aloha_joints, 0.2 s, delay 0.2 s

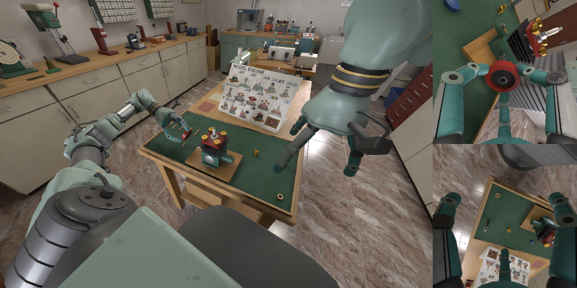R joints 112 14 -77 104 -110 127 139, 383 -4 292, 0 0 -100, 0 100 0, 142, tips 0 -82 147, 71 41 147, -71 41 147. L joints 36 69 -26 67 -89 122 -133, 431 434 119, 7 -89 -45, 4 -45 89, 52, tips 0 31 146, 31 -19 147, -30 -18 147. Torso joints 276. Base. Head 33 44. Camera 94 47 535, 60 39 -70, 55 -84 0
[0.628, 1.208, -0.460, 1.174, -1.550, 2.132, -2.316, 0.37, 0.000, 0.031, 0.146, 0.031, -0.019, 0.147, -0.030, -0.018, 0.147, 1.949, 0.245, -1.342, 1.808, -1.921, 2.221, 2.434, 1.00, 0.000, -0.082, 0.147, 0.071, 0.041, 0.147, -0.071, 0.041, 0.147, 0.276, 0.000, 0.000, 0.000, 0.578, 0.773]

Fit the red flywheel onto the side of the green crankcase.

[0.544, 1.109, -0.513, 0.922, -1.450, 2.309, -2.652, 0.26, 0.000, 0.023, 0.144, 0.015, -0.012, 0.142, -0.015, -0.012, 0.142, 1.948, 0.246, -1.342, 1.808, -1.921, 2.221, 2.434, 1.00, 0.000, -0.082, 0.147, 0.071, 0.041, 0.147, -0.071, 0.041, 0.147, 0.276, 0.000, 0.000, 0.000, 0.579, 0.773]
